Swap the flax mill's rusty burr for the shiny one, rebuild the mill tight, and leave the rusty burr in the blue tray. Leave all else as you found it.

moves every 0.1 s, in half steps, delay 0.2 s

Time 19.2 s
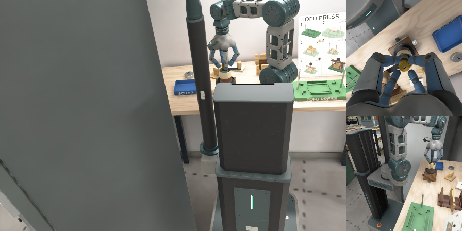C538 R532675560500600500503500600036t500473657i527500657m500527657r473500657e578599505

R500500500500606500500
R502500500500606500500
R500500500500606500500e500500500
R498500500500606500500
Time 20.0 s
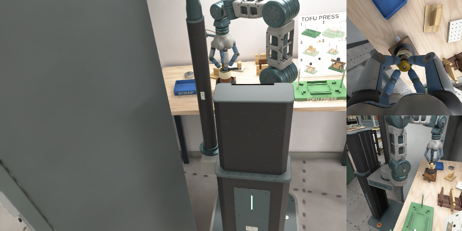C538 R533675560500600500600500496036t500473657i527500657m500527657r473500657e578599505

R500500500500542500500e500500500
Re500500500
Re500500500
Re500500500
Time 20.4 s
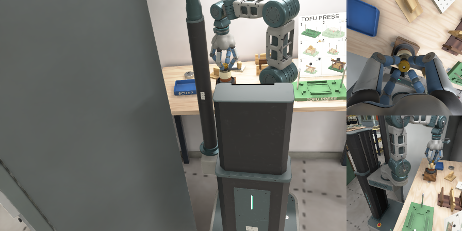C538 R533675560500600500584500446036t500473657i527500657m500527657r473500657e578599505

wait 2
Rt500505500i495500500m500495500r504500500
R500500500500496500500
R500500498500472500500t500505500i495500500r504500500
R500500498500442500500t500505500i495500500m500495500r504500500
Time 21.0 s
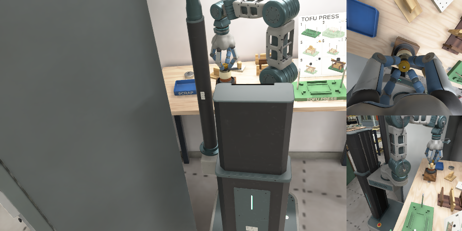C538 R533675560500600500584500446031t500475657i525500657m500525657r474500657e578599505

R500500500500418500500t500500499i498500500m500495500r504500500
R500500500500402500500t500502499m500499499r501500499
R500500500500394500500t500509496i488500494m500488494r511500495
R500500500500392500500t500517492i477500487m500478487r522500488
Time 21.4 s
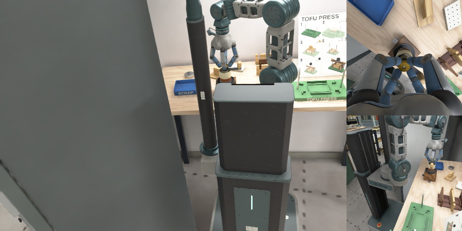C538 R533675560500600500599500489027t500477658i523500658m500522658r477500658e578599505

R500500500500392500500t500521489i470500482m500471482r529500483
R500498500500394500500
R500498500500394500500t500519490m500472483r527500484
R500498500500392500500
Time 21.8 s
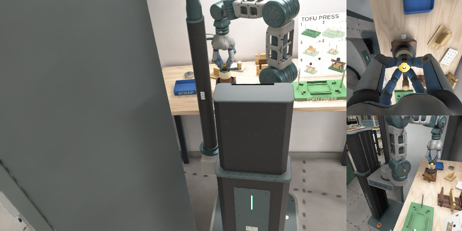C538 R533675560500600500577500563023t500479657i521500657m500521657r479500656e578599505

R500498500500392500500
R500498500500394500500
R500498500500394500500
R500498500500394500500
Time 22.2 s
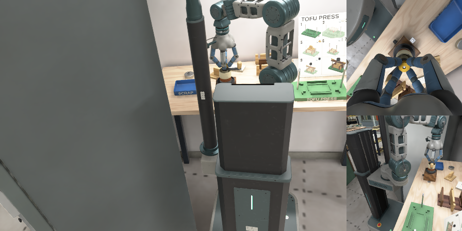C538 R533675560500600500510500600023t500479657i521500657m500521657r479500656e578599505

R500498500500392500500
R500498500500392500500
R500498500500394500500
R500498500500394500500
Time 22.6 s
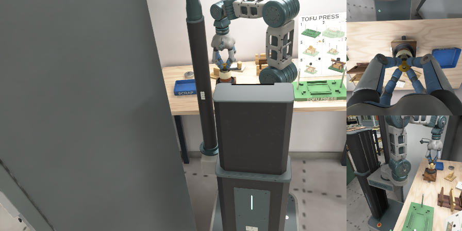C538 R533675560500600500436500577023t500479657i521500657m500521657r479500656e578599505

R500498500500392500500
R500498500500392500500
R500498500500394500500
R500498500502394500500
